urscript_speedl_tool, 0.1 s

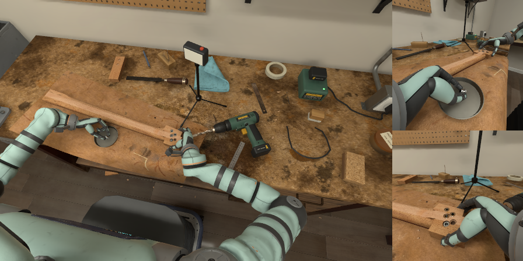R -107 725 332, -64 71 30, 42 -1 91, 67, tips 12 0 105, 18 79 106, 2 79 106. L -402 733 355, 54 68 -50, -69 1 -73, 1, tips 13 -29 104, 13 -49 105, 5 -36 60. Base. Camera 750, -3 89 45, 100 4 0

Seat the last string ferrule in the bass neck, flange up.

speedl(in_tool([0.000, 0.000, 0.000, 0.00, 0.00, 0.00]), a=5) # right
rq_move(91) # right
set_thumb([0.000, 0.000, 0.000]) # right
set_index([0.000, 0.000, 0.000]) # right
set_middle([0.000, 0.000, 0.000]) # right
speedl(in_tool([-0.006, -0.002, 0.002, 0.00, 0.00, 0.00]), a=5) # left
rq_move(255) # left
set_thumb([0.000, 0.000, 0.000]) # left
set_index([0.000, 0.000, 0.000]) # left
set_middle([0.000, 0.000, 0.000]) # left
set_base([0.000, 0.000, 0.00])
